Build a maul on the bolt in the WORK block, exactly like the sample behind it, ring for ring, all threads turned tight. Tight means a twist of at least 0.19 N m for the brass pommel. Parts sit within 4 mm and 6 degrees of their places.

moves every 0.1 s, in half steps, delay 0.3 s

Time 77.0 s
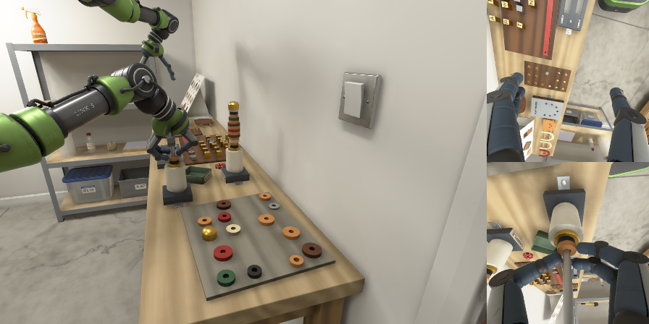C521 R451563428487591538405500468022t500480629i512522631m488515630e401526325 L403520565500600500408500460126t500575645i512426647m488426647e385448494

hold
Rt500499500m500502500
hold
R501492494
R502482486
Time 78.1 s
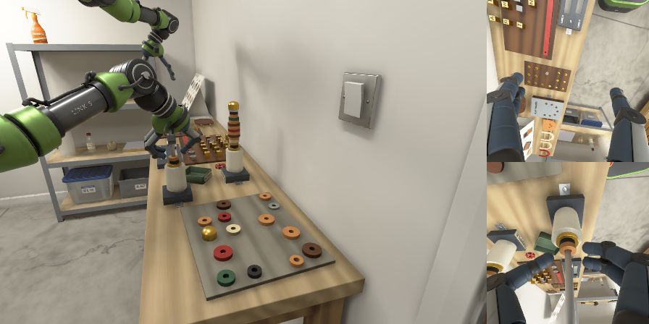C521 R454560421487591539405500468038t500472630i512527631m488527631e400527320 L403520565500600500408500460126t500575645i512426647m488426647e385448494

R567530438498544500500
R567532440498546500500
R567532440498546500500
R567532438498546500500
R567532438496546499500
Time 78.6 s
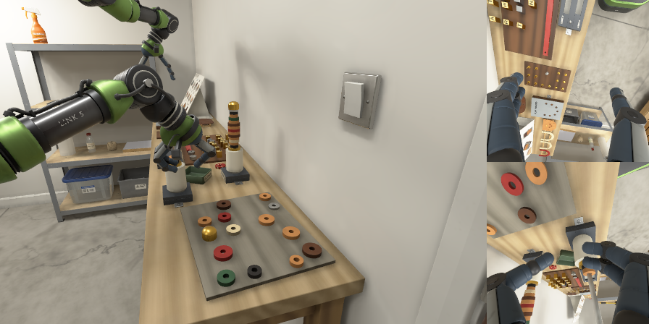C521 R469565404498592540400500497038t500472630i512527631m488527631e398527314 L403520565500600500408500460126t500575645i512426647m488426647e385448494

R569532439496546499500
R568532443498546500500
R566532444498546500500
R560536448498540500500
R551542454498526500500
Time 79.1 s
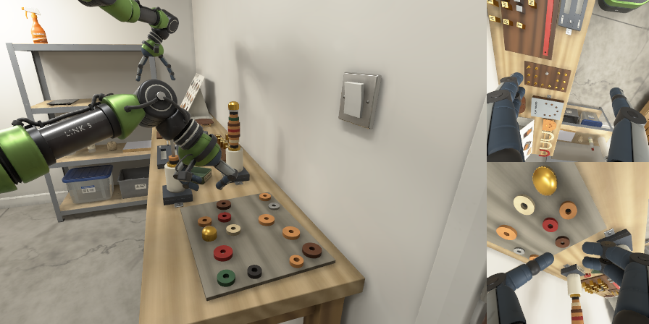C521 R484573392511592537405499531038t500472630i512527631m488527631e400527315 L403520565500600500408500460126t500575645i512426647m488426647e385448494

R537540465498514500500
R521532479
R507520491
hold
hold
